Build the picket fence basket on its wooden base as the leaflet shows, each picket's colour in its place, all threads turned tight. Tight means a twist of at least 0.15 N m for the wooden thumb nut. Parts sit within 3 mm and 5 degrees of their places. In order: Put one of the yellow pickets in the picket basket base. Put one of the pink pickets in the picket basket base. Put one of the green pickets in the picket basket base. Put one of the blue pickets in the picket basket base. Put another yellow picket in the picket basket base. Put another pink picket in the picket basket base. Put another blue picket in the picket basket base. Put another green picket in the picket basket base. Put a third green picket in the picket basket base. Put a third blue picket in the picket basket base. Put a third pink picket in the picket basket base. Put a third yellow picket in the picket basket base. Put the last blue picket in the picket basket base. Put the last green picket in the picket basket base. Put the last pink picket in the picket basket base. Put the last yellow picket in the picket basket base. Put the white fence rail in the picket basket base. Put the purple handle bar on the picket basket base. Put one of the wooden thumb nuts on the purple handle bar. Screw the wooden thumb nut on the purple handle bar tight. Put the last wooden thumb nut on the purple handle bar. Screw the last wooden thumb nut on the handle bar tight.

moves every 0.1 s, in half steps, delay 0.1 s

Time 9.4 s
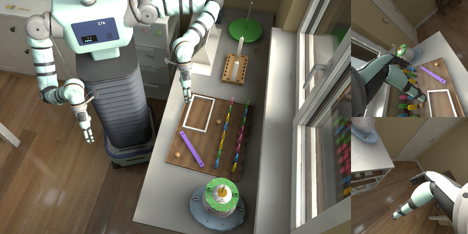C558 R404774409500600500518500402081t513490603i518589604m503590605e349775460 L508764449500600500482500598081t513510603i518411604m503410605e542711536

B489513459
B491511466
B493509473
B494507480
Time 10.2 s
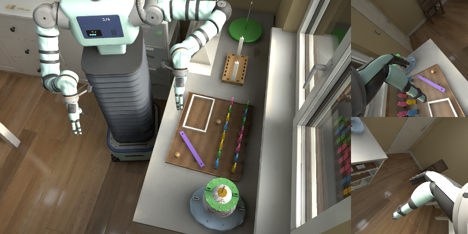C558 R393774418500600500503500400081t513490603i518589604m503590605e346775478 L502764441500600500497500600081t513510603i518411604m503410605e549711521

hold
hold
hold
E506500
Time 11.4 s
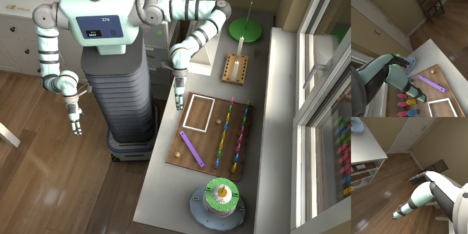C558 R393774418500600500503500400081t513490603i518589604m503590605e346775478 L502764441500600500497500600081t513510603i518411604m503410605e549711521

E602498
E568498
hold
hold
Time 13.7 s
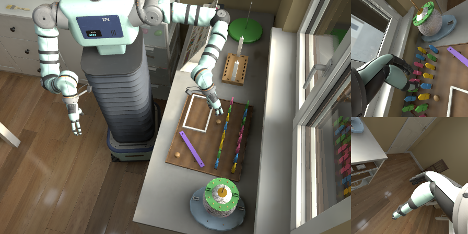C558 R392774418500600500503500400081t513490603i518589604m503590605e346775478 L544784438508599513435495576026t513480604i518444605m504441605e549721519

L540544545505466493500t499504501i500496501m500499501
L540548545505466493500
L542556542505466493500t500505501
L543562540505466493500
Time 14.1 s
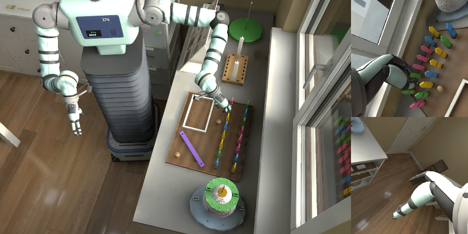C558 R392774418500600500503500400081t513490603i518589604m503590605e346775478 L554795448508598519417496555023t513478604i518443605m504442605e549725521

L544566532505468493500
L541564522503474493500
L527554513503482495500
L511538506501490496500
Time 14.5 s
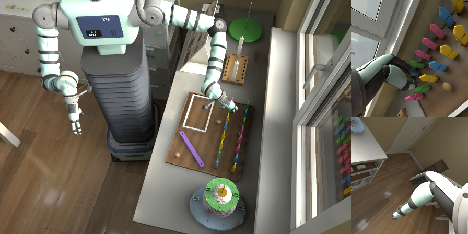C558 R393774418500600500503500400081t513490603i518589604m503590605e346775478 L564810454507597524406499534027t513480605i518442605m504441606e546735520

L503518503
hold
L498496502500500500500
hold
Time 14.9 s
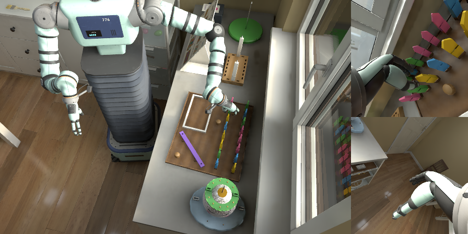C558 R392774418500600500503500400081t513490603i518589604m503590605e346775478 L566816455508597525404500529027t513480605i518442605m504441606e545740519

hold
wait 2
L497494503
L497492503
hold
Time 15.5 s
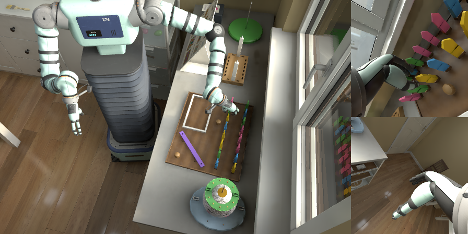C558 R392774418500600500503500400081t513490603i518589604m503590605e346775478 L566816455507597525404500529027t513480605i518442605m504441606e545740519

hold
hold
L498506498t500493500i500505500m500506500
L498518498
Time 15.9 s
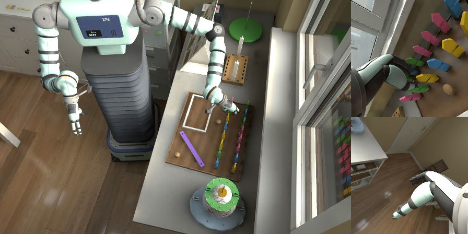C558 R392774418500600500503500400081t513490603i518589604m503590605e346775478 L566816455508597525404500529026t513480605i518442605m504441606e545740519

L498526498i500506500m500506500
L498530498t500495500i500506500m500506500
L498526500t500495500i500506500m500506500
L498518502t500495500i500506500m500506500
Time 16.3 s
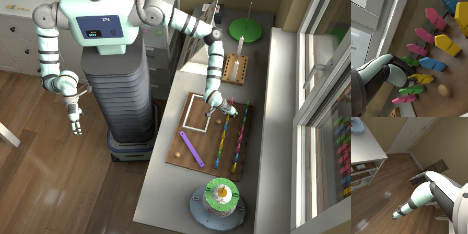C558 R392774418500600500503500400081t513490603i518589604m503590605e346775478 L566822454507596525404500529011t513473605i518449606m504449606e543744517

L498508502t500495500i500506500m500506500
Li500506500m500506500
Lt500496499i500503499m500501499
Lt501491497i499505497m500501498
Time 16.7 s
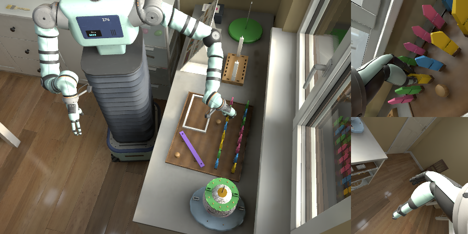C558 R392774418500600500503500400081t513490603i518589604m503590605e346775478 L566824454507597525404500529004t513470606i518454607m503454607e542746517

Lt501487495i499507496m500502497
Lt501487495m500504498
hold
Lt501489496i500508497
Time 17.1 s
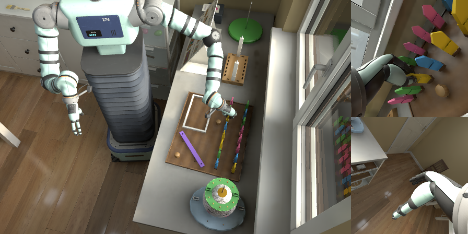C558 R393774418500600500503500400081t513490603i518589604m503590605e346775478 L566825454507597525404500529003t513468604i517453606m503453605e542746517

L498482502
L498466502
L495458505
L490454512500498498500
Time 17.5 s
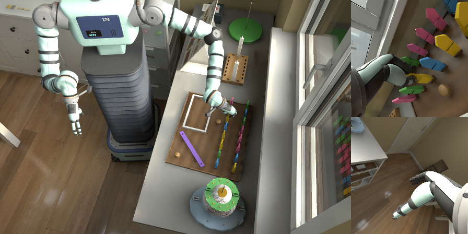C558 R392774418500600500503500400081t513490603i518589604m503590605e346775478 L566820455508597525404500530003t513468604i518453606m503453606e543744518

L482454530
L474454551499500496500
L471460576498502492500
L475468593498502490500
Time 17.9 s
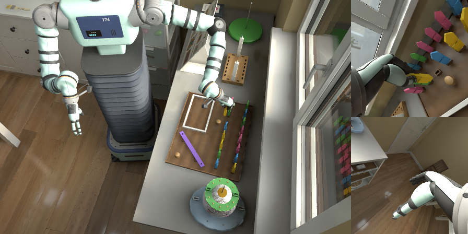C558 R393774417500600500503500400081t513490603i518589604m503590605e346775478 L562812461510597524404502529003t513468604i518453606m503453606e547735523

L492480604499502488500
L512490606499502486500
L533496599499500488500
L552500591499500488500
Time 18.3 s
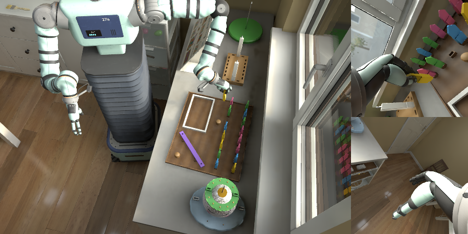C558 R392774418500600500503500400081t513490603i518589604m503590605e346775478 L561807482519596521406512531003t513468604i518453606m503453606e549720534

L565502584499500488500
L572502579500498490500
L577502574
L579502571500498498500
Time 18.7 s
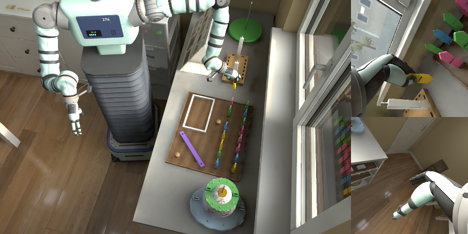C558 R392774418500600500503500400081t513490603i518589604m503590605e346775478 L578809503527594521407520531003t513468604i518453606m503453606e549708537

L579502571500496500500
L577502572501496504500
L574502578502498508500
L567502582503498512500
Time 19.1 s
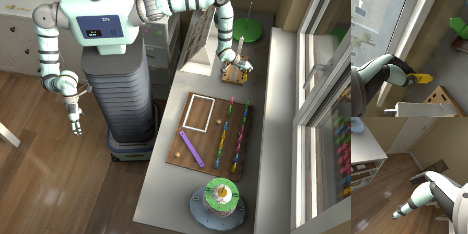C558 R392774418500600500503500400081t513490603i518589604m503590605e346775478 L596810519524595521406518529003t513468604i518453606m503453606e549704537

L558502588503496514500
L546504592501498512500
L529506598501498512500
L513506599503498512500
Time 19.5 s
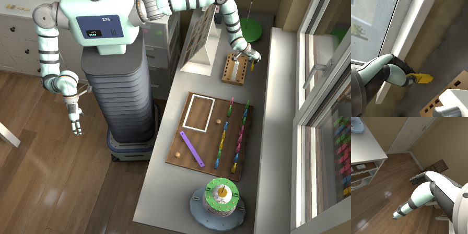C558 R393774418500600500503500400081t513490603i518589604m503590605e345775478 L608812539514596523404508527003t513468604i518453606m503453606e548705542

L499504590502498508500e495512536
L490504576501498506500e493510536
L484506561e491510543
L484506548e489510543
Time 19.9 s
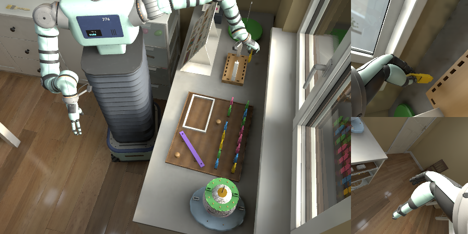C558 R392774418500600500503500400081t513490603i518589604m503590605e345774478 L608814557507597525403501526003t513468604i518453606m503453606e547707550

L485508536e490512537
L488512521500500500500
L492508510
hold
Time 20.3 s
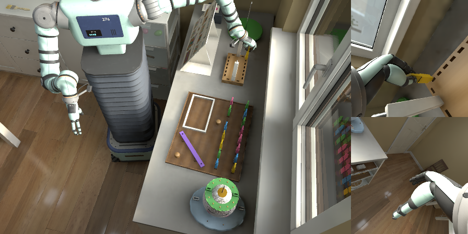C558 R392774418500600500503500400081t513490603i518589604m503590605e346775478 L605817564507597525403501526003t513468604i518453606m503453606e545710558

Lt502490496
hold
hold
L500500498502500498500
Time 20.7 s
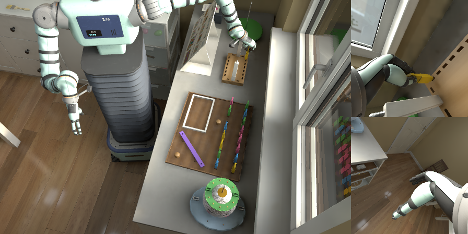C558 R392774418500600500503500400081t513490603i518589604m503590605e346775478 L605817564507597525403501526003t513469604i518454606m503454606e545710558

L499506496505502497500
L499506494507504494500
L499506496
L498506500
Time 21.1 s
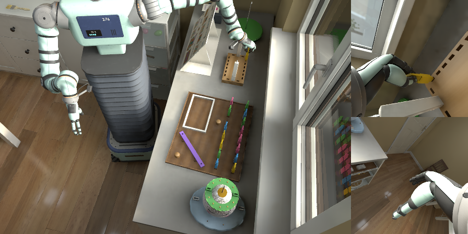C558 R393774418500600500503500400081t513490603i518589604m503590605e346775478 L605819564511595528404502528003t513469604i518454605m503454606e545712557

L498506500
L498508500
L498508500
L498508500
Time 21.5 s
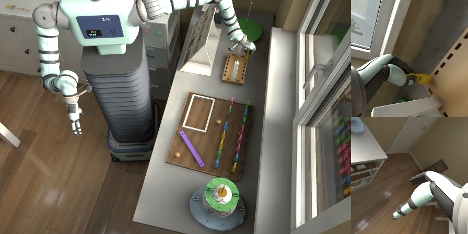C558 R392774418500600500503500400081t513490603i518589604m503590605e346775478 L605822563511595528404502528003t513469604i518454605m503454606e545714557

L498508500
L496506501
L496502501
hold
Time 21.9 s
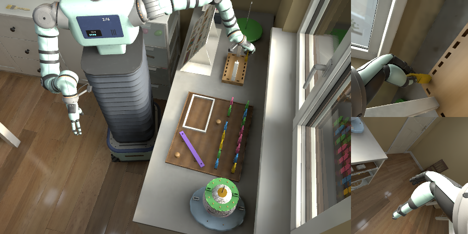C558 R392774418500600500503500400081t513490603i518589604m503590605e346775478 L605824564511595528404502528003t513469604i518454605m503454606e545717558

hold
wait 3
L498498498
hold
hold
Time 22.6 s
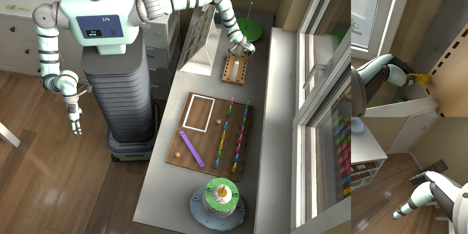C558 R392774418500600500503500400081t513490603i518589604m503590605e346775478 L605824563511595528404503528003t513469604i518454605m503454605e545717558

Lt501490497m501504498
Lt501495499i499504499m500502499
L500496500t500501500i500499500m499500500
Lm500499500
Lt500501500i500498500m500498500
Lt500502500i500498500m500497500
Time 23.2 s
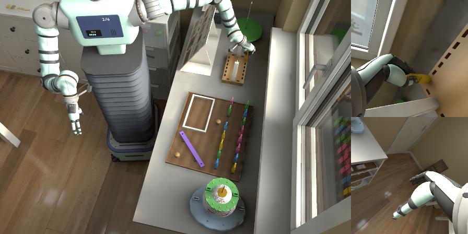C558 R392774418500600500503500400081t513490603i518589604m503590605e346775478 L605824563511595528404502528005t513470605i518453606m503453606e545717558

L496492501t500503500i500496500m500496500
L496478501t500509500i500490500m500490500
L498466498i500490500m500490500
L497464484m500493500
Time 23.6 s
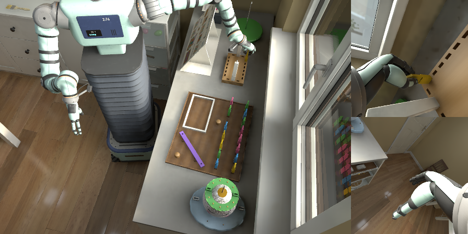C558 R393774418500600500503500400081t513490603i518589604m503590605e346775478 L605822563511595528404503528014t513474605i518448606m503448605e545715558

L492470463
L491478437
L490484416498500500500
L490486404496500501500
